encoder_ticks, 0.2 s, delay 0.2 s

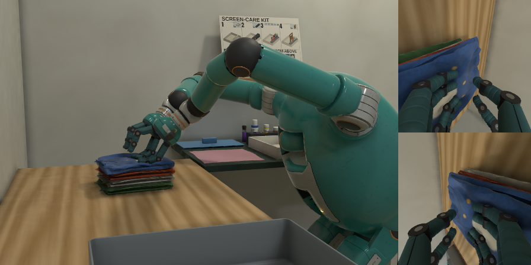R joints 112 79 -82 119 51 -46 -114, 622 -138 105, 70 34 -63, -60 -19 -77, 28, tips 0 -24 145, 12 21 146, -12 22 146. L joints 143 33 -108 101 -126 63 112, 614 -74 105, 77 -13 -62, 62 -2 78, 27, tips 0 24 145, 12 -20 146, -12 -21 146. Torso joints 352. Base. Camera 768 1223 357, -25 -96 -14, -97 26 0
3326,2946,1116,3405,2634,1528,753,28,0,-24,145,12,21,146,-12,22,146,3670,2428,823,3201,609,2768,3317,27,0,24,145,12,-20,146,-12,-21,146,352,0,0,2048

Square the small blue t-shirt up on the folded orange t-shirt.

3332,2945,1117,3402,2642,1525,749,32,0,-24,145,12,26,147,-12,25,147,3673,2430,825,3202,614,2769,3313,33,0,23,145,12,-28,147,-12,-26,147,351,0,0,2048
